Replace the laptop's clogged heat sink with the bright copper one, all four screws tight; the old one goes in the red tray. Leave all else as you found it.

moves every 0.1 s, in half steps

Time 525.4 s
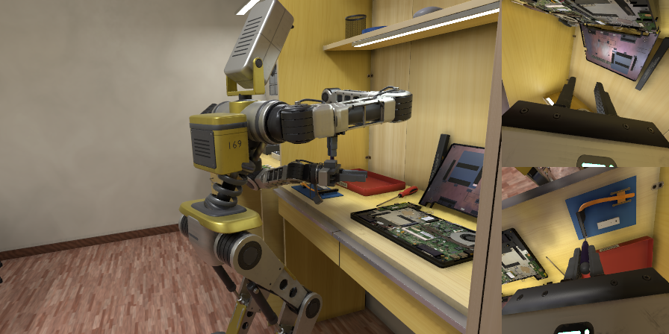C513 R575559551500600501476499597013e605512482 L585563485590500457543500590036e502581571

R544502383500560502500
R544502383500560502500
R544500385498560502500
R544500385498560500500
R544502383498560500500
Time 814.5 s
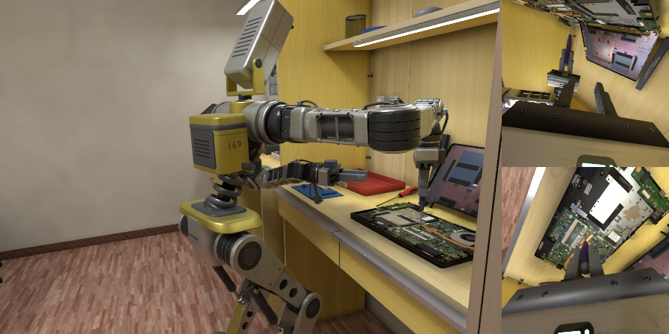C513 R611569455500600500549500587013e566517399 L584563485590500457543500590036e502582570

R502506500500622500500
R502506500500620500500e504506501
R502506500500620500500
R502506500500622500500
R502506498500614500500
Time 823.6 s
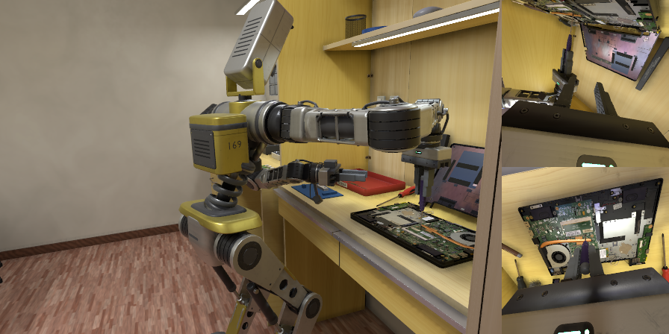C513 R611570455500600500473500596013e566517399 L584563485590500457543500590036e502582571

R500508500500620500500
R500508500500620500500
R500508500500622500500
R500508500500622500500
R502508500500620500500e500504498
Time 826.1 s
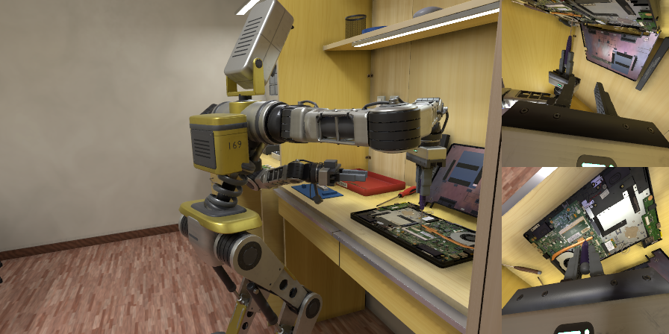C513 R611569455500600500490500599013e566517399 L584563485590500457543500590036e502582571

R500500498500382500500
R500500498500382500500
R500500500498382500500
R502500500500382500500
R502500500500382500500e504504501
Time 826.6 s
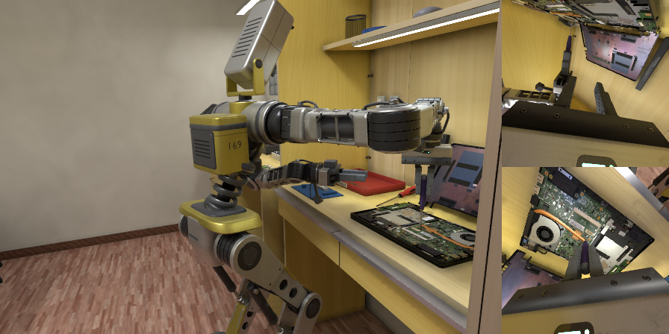C513 R612569455500600500410500544013e566517399 L585563485590500457543500590036e502582571

R500500500500390500500
R500506500500432500500
R500512500500484500500
R500508500500546500500
R500508500500594500500
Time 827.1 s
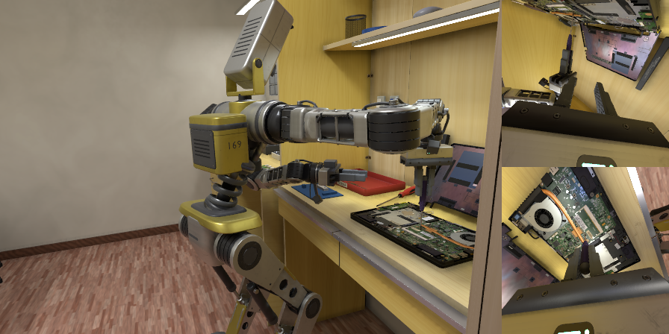C513 R612570455500600500402500518013e566517399 L584563485590500457543500590036e502582571

R500508500500616500500
R500508500500620500500e500506498
R500508500500620500500
R500508500500622500500
R500508500500622500500
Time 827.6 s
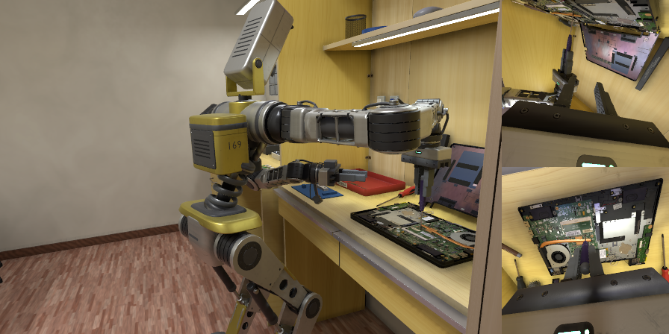C513 R611570455500600500462500593013e566517399 L584563485590500457543500590036e502582571

R500508500500622500500
R500508500500620500500e500504498
R500508500500620500500
R500508500500622500500
R500508500500622500500
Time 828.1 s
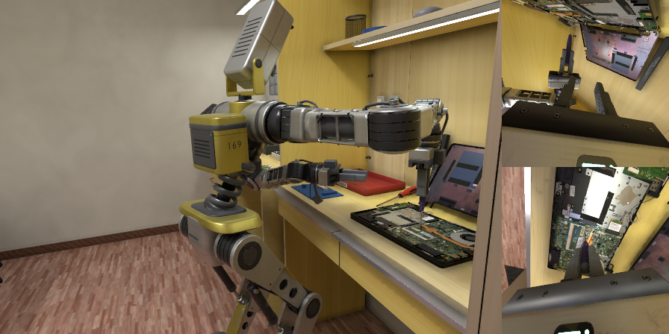C513 R611570456500600500567500574013e567517399 L584563485590500457543500590036e502582571

R502508500500620500500
R502508500500622500500e504504501
R502508500500622500500e500506500
R502508498502612500500
R500508500502570500500
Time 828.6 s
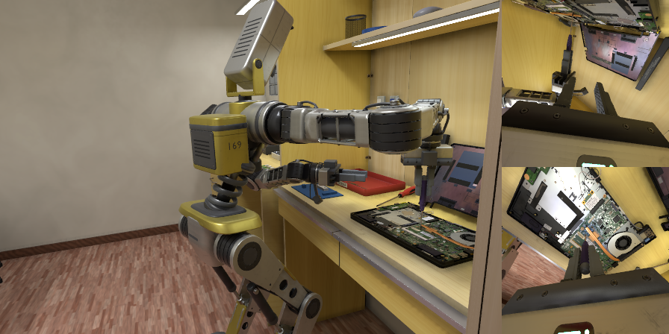C513 R612570456500600500595500469013e567517399 L584563485590500457543500590036e502582571

R500508500500528500500
hold
hold
R500502500
R500494500500498500500
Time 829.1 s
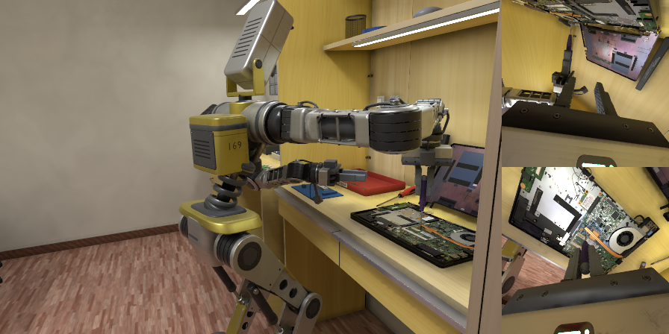C513 R612570456500600500593500464013e567517399 L585563485590500457543500590036e502582571

R500488500500480500500
R500482502500458500500
R495476511500444500500
R488470526500438500500
R478466555500436500500
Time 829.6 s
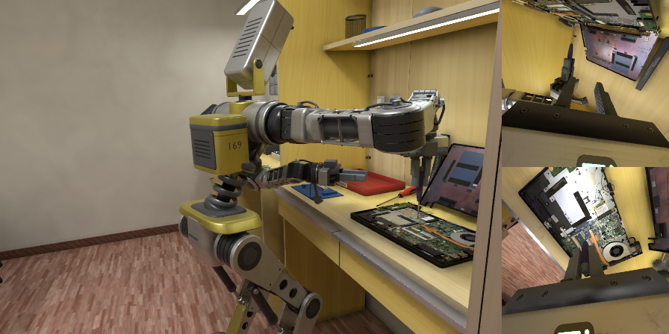C513 R611564458500600500600500503013e569517400 L585563485590500457543500590036e502582571

R470468581500436500500
R462482600500436500500
R457494613500436500500
R454500617500436502500e584500582 Le500498500
R454502617502436502500
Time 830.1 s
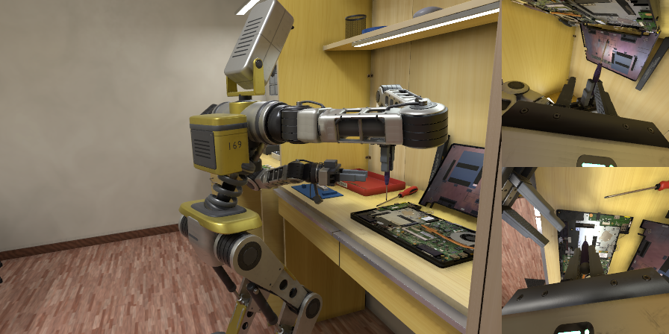C513 R600560486500600499580501561013e589518417 L585563485590500457543500590036e502582570

R456500617502438500500
R456500617502438500500
R456500617502436500500
R456500617502436500500
R454500617500436500500e526496633
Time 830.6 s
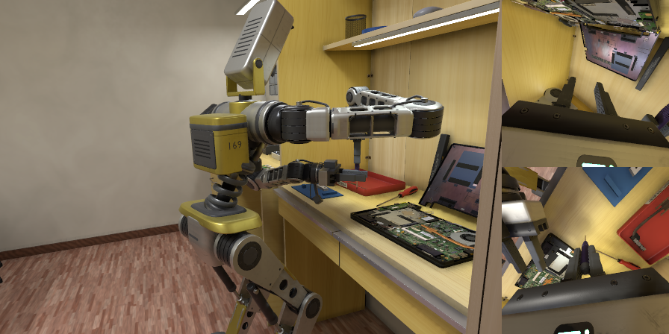C513 R587560522500600499524501597013e605519450 L585563485590500457543500590036e502582571

R454500617500436500500e512492632
R456500617502436500500
R456502615502436500500
R458506609502436500500
R462514600502436500500
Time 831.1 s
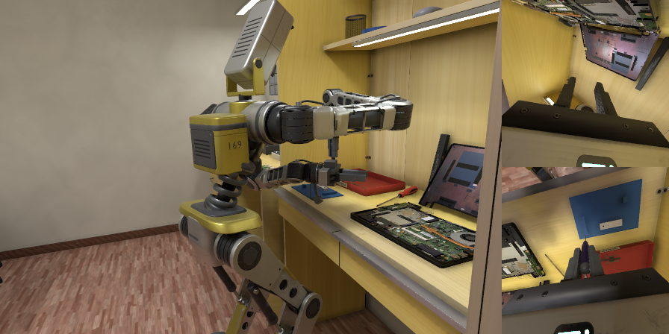C513 R574560553500600499463500593013e604518485 L584563485590500457543500590036e502582571

R473530576502438500500
R483544550502438498500
R492540529502436500500
R494528517500440500500e493508515
R498514508500464500500e496500507
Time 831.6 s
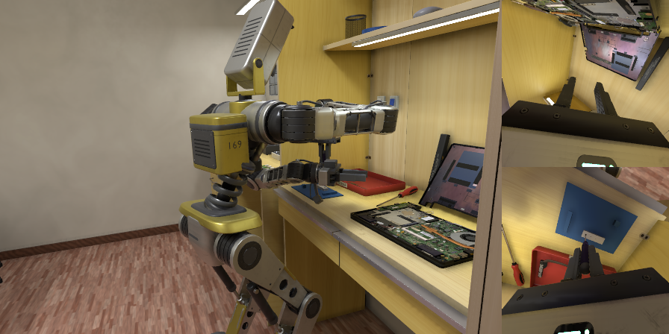C513 R570569564500600500419500559013e599522498 L585563485590500457543500590036e502581571

R500504502500488500500e500500500
R500500498500498500500
hold
hold
R500500500
R500502500
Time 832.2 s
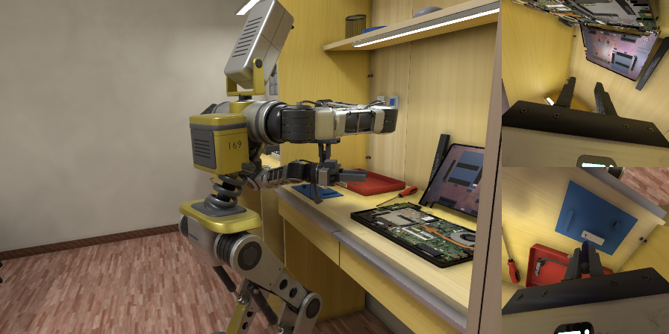C513 R570569564500600500418500557013e599522498 L585563485590500457543500590036e502582571

R500506500
R500510500
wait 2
R500500500
R500498500
R500492500
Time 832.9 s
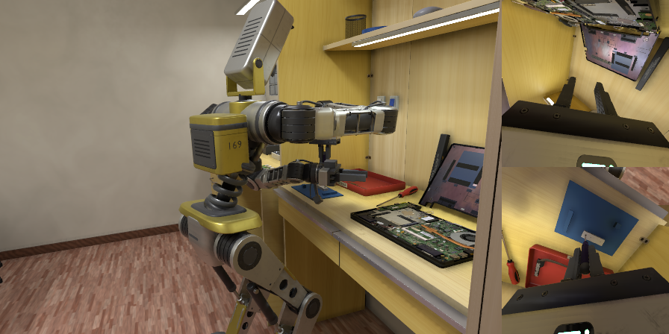C513 R570570564500600500418500557013e599522498 L585563485590500457543500590036e502582571

R500486500
R500482500
R500480500
R500480500
R500482500
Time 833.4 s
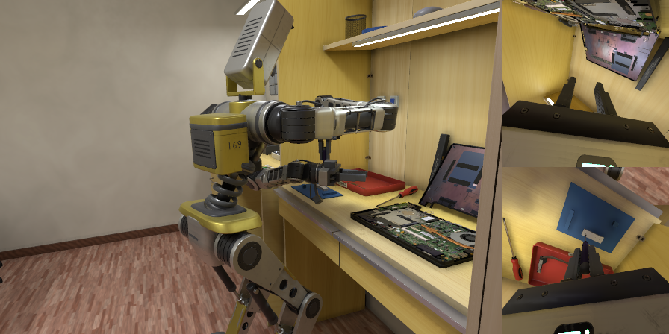C513 R570565564500600500418500557013e599520498 L584563485590500457543500590036e502582571

R500490500
hold
hold
R505490487500476500500
R513480470500450500500
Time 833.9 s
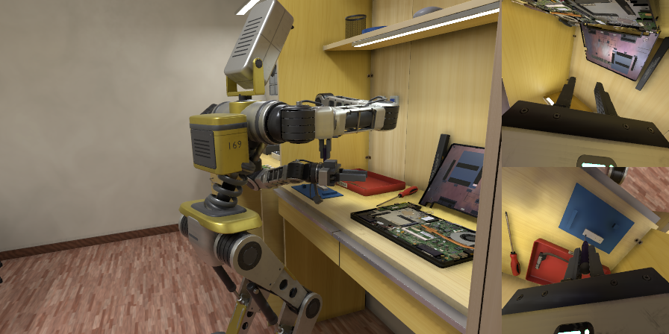C513 R571563562500600500411500546013e600519497 L584563485590500457543500590036e502582571

R527476442500442500500
R536482418500444500500
R544490401500444500500e529498396
R548498394498442500500e523502386
R549498390498442500500e514504380
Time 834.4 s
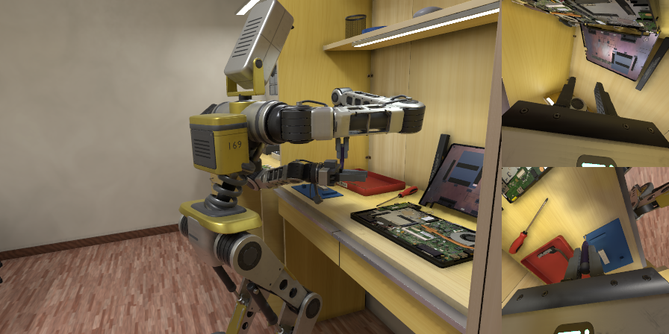C513 R582560537500600501400500492013e606519473 L584563485590500457543500590036e502582571

R549500390498442500500e500504377
R549500390500444500500
R549500390498444502500
R549502390498442500500
R551500390500442500500
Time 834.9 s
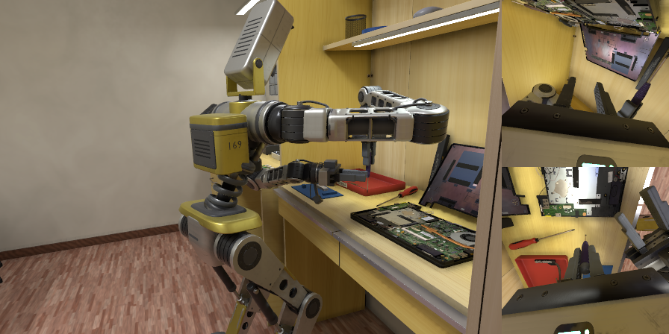C513 R596560506500600501419500442013e602520439 L585563485590500457543500590036e502582571

R551500390498442500500
R549500390498442500500
R549500390500442500500
R549500390500442500500
R548500392498440498500
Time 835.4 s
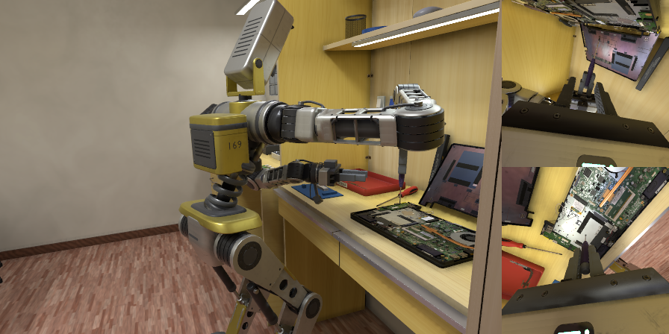C513 R609560476499600501461500408013e584519412 L585563485590500457543500590036e502582571

R548500394498440498500
R547504398500442500500
R543510407500442500500e456498468
R532524427498442500500
R521534449498442498500
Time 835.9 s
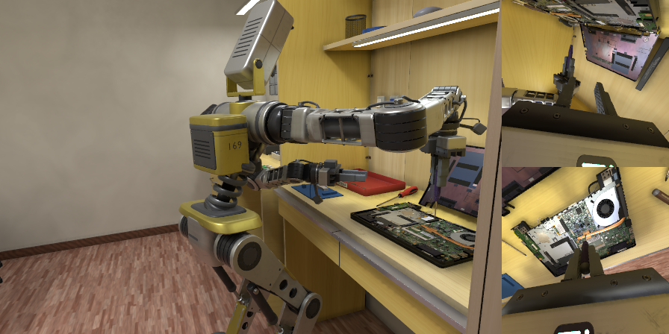C513 R620563451499600500515500401013e570517401 L584563485590500457543500590036e502582571

R513532470500440498500
R508524483500444500500
R504512493500466500500
R500504498
hold
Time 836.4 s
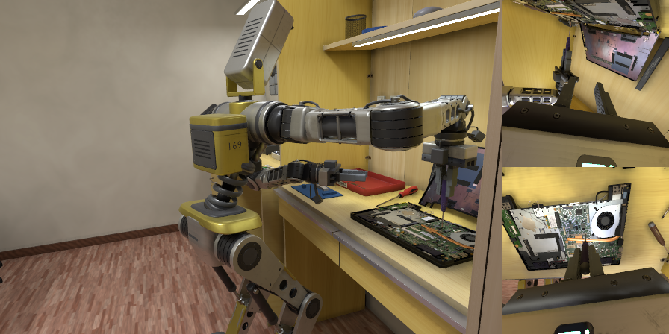C513 R621568448500600500545500411013e568516400 L584563485590500457543500590036e502582571

hold
R502500502500488500500
R502502502500478500500
R500508500500486500500
R500514500500496500500
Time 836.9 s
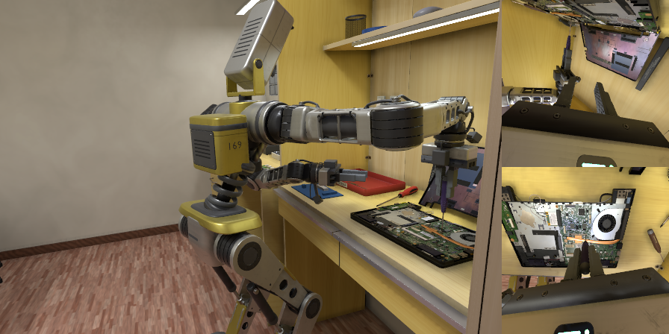C513 R622569448500600500554500416013e568516400 L585563485590500457543500590036e502582571

R500510500
R500508500
hold
hold
R500508500500550500500
R502508498500600500500
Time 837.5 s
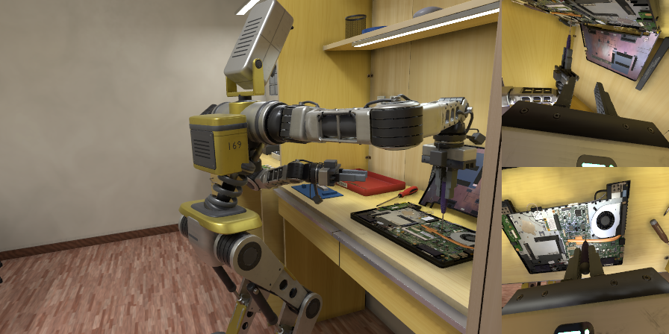C513 R622569448500600500541500409013e568516400 L584563485590500457543500590036e502582571

R502508498500616500500
R502508498500618500500e500506498
R502508498500620500500
R500508498500620500500
R500508498500620500500
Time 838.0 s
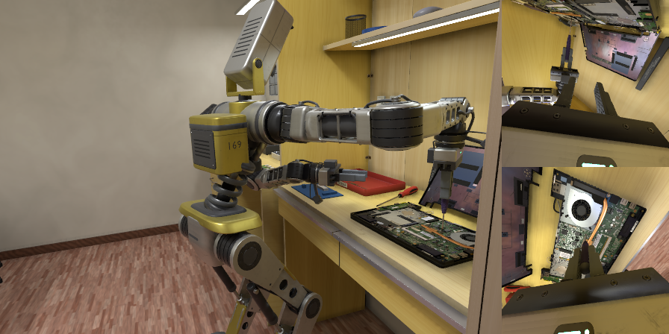C513 R622569448500600500428500430013e568516400 L584563485590500457543500590036e502582571

R500508498500620500500
R500508498500620500500
R500508498500620500500e498504498
R498508498500620500500e497506497
R498508498500620500500
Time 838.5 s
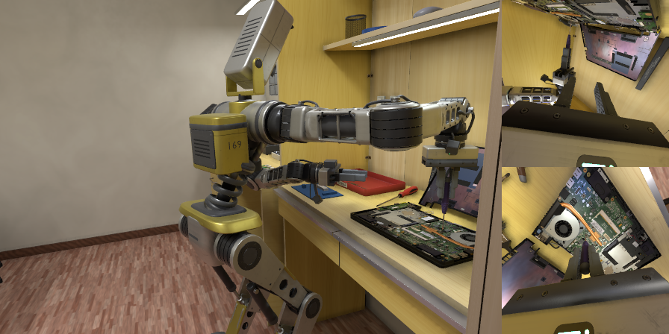C513 R622569447500600500406500534013e568516400 L584563485590500457543500590036e502582571

R498508500500620500500
R498508500500620500500
R498508500500620500500
R498508500500620500500
R500508500500620500500e502504500
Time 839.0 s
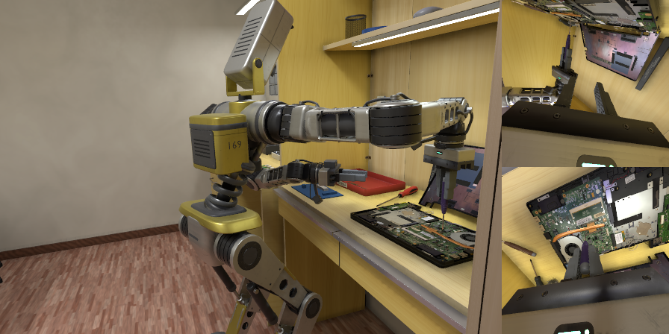C513 R621569447500600500490500600013e567515399 L584563485590500457543500590036e502582571

R500508500502620500500e500506500
R500508500500620500500e500502500
R500508500500620500500
R500508502500618500500
R500508502500620500500
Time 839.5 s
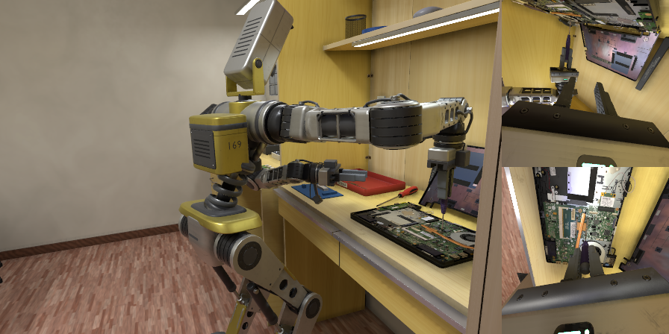C513 R621569448500600500579500561013e567516400 L584563485590500457543500590036e502582571

R500508500500620500500
R502508500500620500500e502504500
R502508500500620500500e502506500
R502508500500612500500
R500508500500570500500
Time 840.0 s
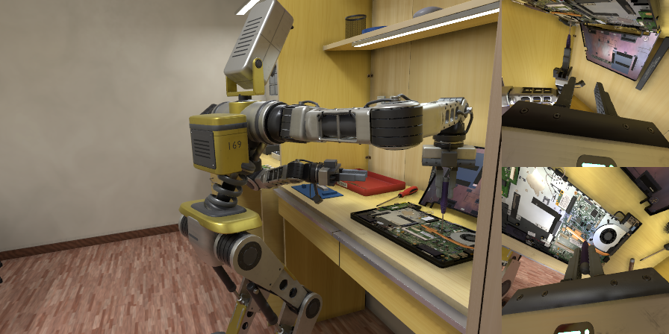C513 R621569448500600500588500452013e568516400 L584563485590500457543500590036e502582571

R500506500
R500502500
R500496500500494500500
R500496500500452500500
R502498500500406500500
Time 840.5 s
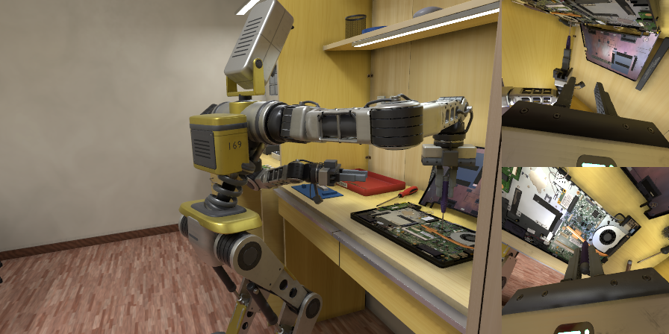C513 R621569448500600500596500472013e568516400 L584563485590500457543500590036e502582571

R500500500500386500500
R500500500500384500500
R500498498500382500500e502506500
R500500498500382500500
R498500500500382500500
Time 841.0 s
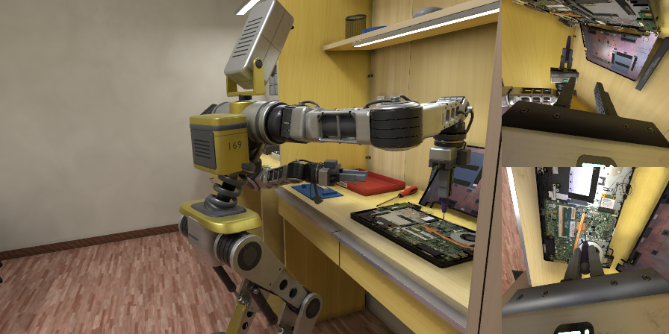C513 R621569448500600500568500574013e568516400 L585563485590500457543500590036e502582571

R498500500500382500500
R500500500500382500500
R500500498498382500500
R500500498498382500500e500508498
R500500498500382500500
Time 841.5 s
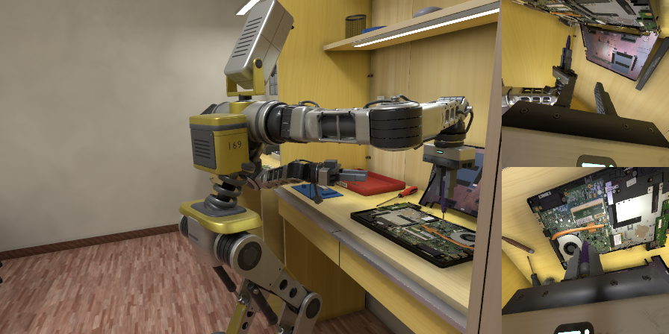C513 R621569448500600500463500593013e567516399 L584563485590500457543500590036e502582571

R500500500500382500500
R500500500500382500500
R500500500500382500500
R502500498500382500500
R502500498500382500500
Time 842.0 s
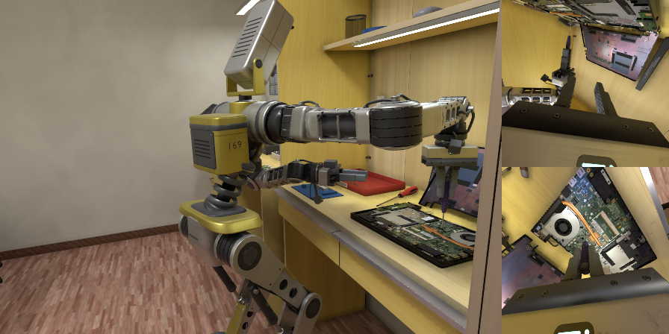C513 R622569447500600500400500507013e567516399 L585563485590500457543500590036e502582571

R500500500500382500500
R500500502500382500500e504506501
R500500500500382500500
R502500500500382498500
R502500500500382498500
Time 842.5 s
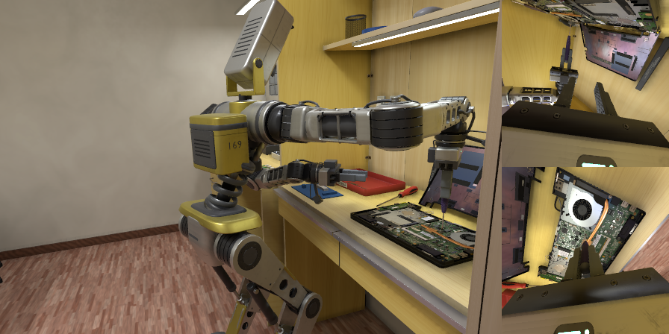C513 R622569447500600500451500413013e568516400 L585563485590500457543500590036e502582571

R500500502500382500500
R500500502500382500500
R500500502500382500500e502504500
R500500500500390500500
R500506500500432500500
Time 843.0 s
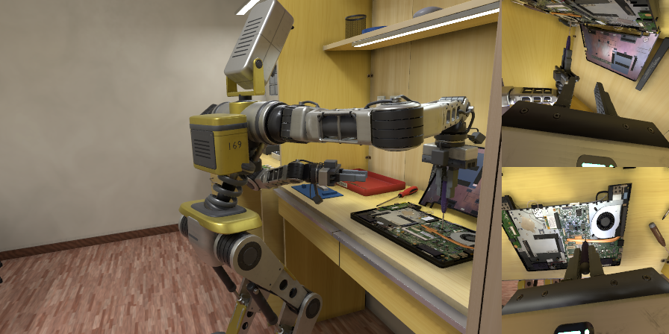C513 R622569448500600500551500414013e568516400 L585563485590500457543500590036e502582571

R500510500500476500500
R500508500
hold
hold
R500508500500552500500
R500508500500602500500
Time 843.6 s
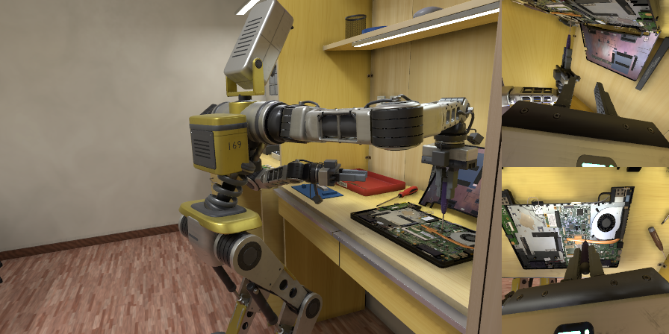C513 R622569448500600500541500409013e568516400 L584563485590500457543500590036e502582571

R500508498500618500500e498504498
R500508498500620500500e500506500
R500508498500620500500e500502500
R500508500500620500500e500500500
R500508500500620500500e500500500
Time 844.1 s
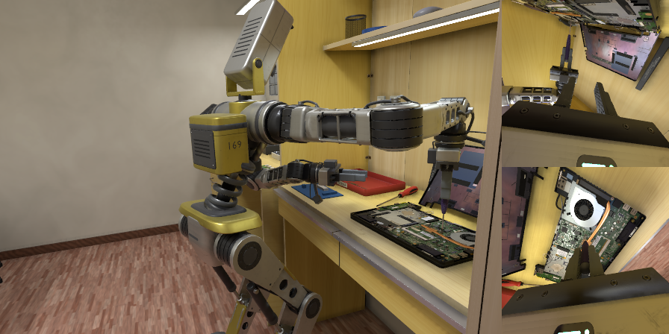C513 R622569448500600500446500416013e568516400 L584563485590500457543500590036e502582571

R500508500500620500500
R500508498502620500500
R500508498502620500500
R500508500500622500500
R500508500500622500500
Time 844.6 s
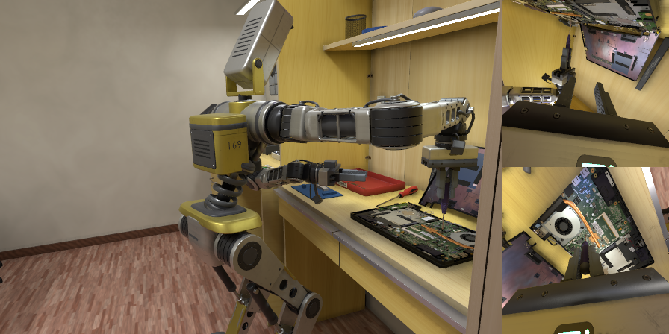C513 R622569447500600500403500523013e568516400 L584563485590500457543500590036e502582571

R500508500500620500500e498504498
R500508500500620500500e500506500
R500508502500620500500e500502500
R500508502500620500500e500500500
R500508500500620498500e498498500
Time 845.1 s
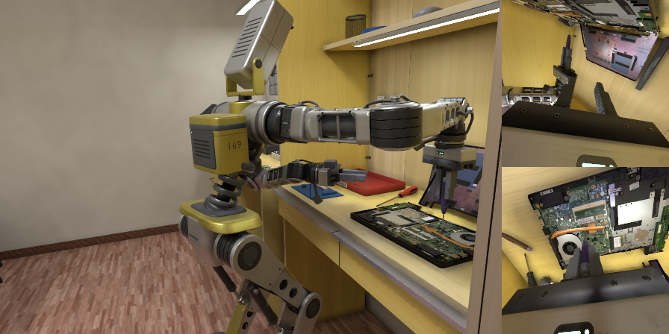C513 R621569447500600500478500598013e568516400 L584563485590500457543500590036e502582571

R500508500500622498500e500502500
R502508500500622500500
R502508500500620500500
R502508500500620500500
R500508500500620498500
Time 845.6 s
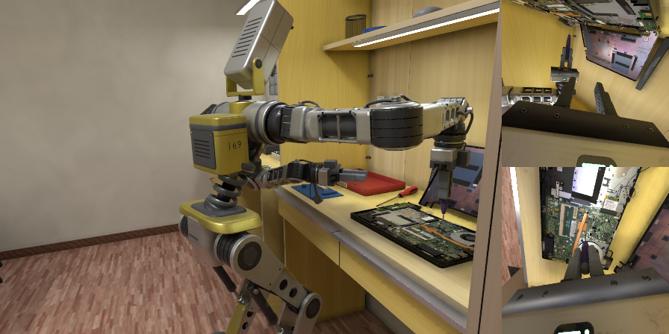C513 R621569448500600500579501562013e568516400 L584563485590500457543500590036e502582571

R500508500500620498500
R502508500500622500500
R502506500500622500500
R502506500500612500500e500506498
R502506500500570500500
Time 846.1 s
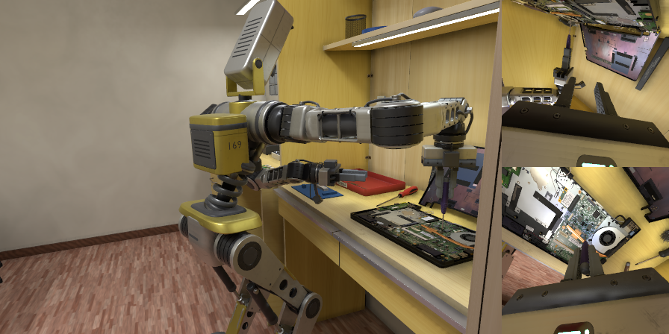C513 R622569448500600500591500458013e568516400 L584563485590500457543500590036e502582571

R500506500500526500500
R500502500
R500496498502494500500
R500496500502452500500
R500498500500408500500
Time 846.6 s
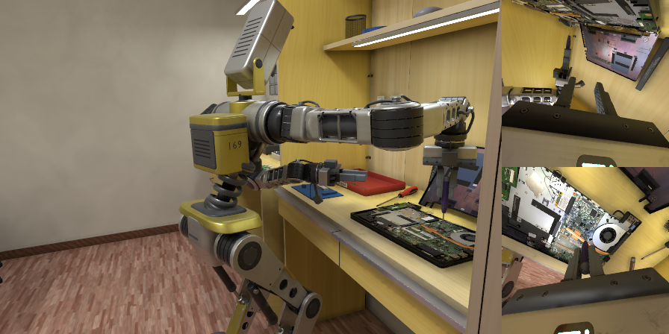C513 R622569448500600500593500462013e568516400 L585563485590500457543500590036e502582571

R500500500500386500500
R500500500500382500500
R498500500500382500500
R498500500500382500500e498506498
R498500500500382500500
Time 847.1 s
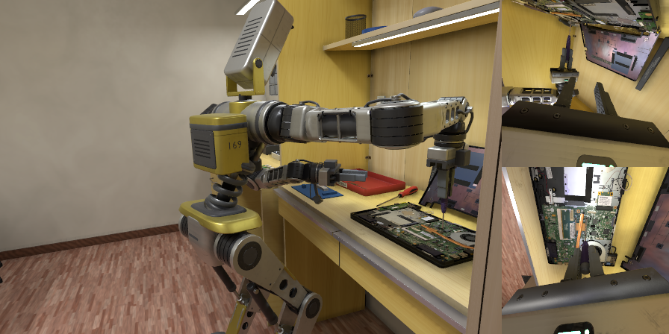C513 R621569448500600500575500566013e568516400 L584563485590500457543500590036e502582571

R500500500500382500500
R500500498500382500500
R500500498500382500500
R500500498500382500500
R500500500500382500500e502504500
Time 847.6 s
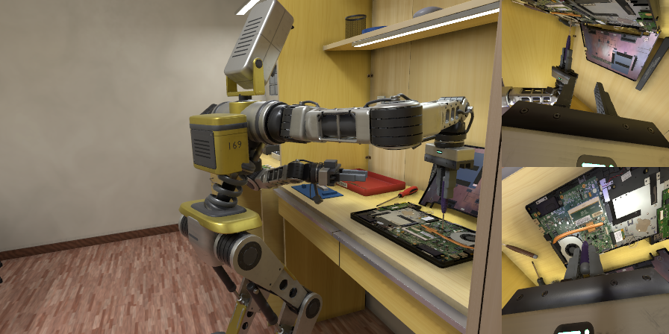C513 R621569448500600500484500599013e567515400 L585563485590500457543500590036e502582571

R500500500500382500500
R500500498500382500500
R500500498500382500500
R502500500500382500500
R502500500500382500500e504506501
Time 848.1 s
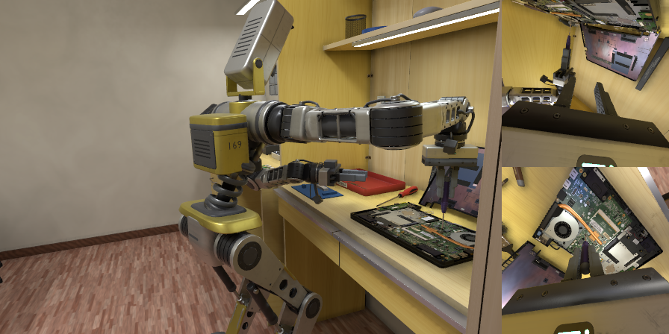C513 R622569447500600500402500518013e568515400 L584563485590500457543500590036e502582571

R500500500500382500500
R500500500500382498500
R502500500500382498500
R502500500500382500500
R500500502500382500500
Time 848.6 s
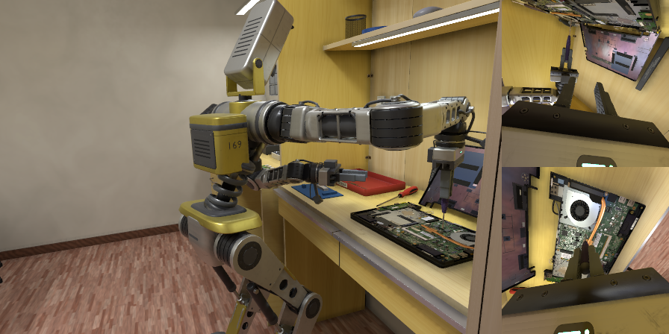C513 R622569447500600500441500419013e568516400 L585563485590500457543500590036e502582571

R500500502500382500500e502504500
R500498500500382500500
R500500500500382500500
R500502502500392500500
R500506502500432500500
